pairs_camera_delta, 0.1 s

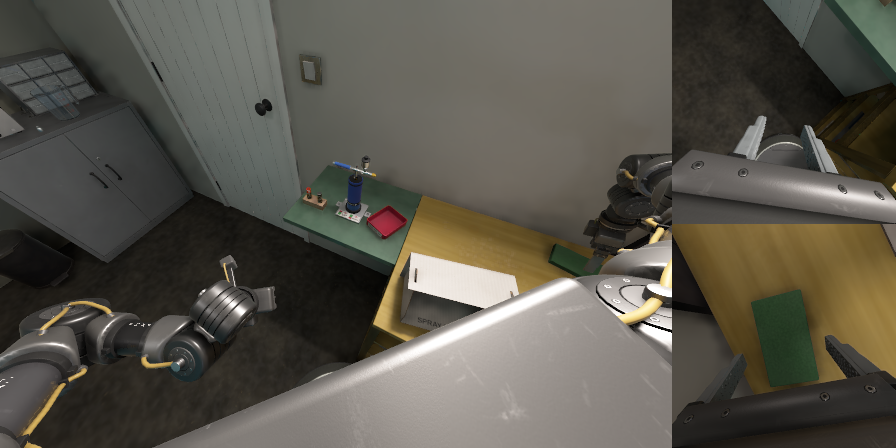R 775 91 675, 26 73 63, -66 61 -44, 109. L -193 185 560, -7 23 97, 99 -14 11, 50. Base. Camera 1476, 0 -63 -78

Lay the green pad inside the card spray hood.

R: position x=+0 y=+4 z=+6 | L: position x=+0 y=+0 z=+0 | base forward=+0 left=+0 turn_left=+0.0
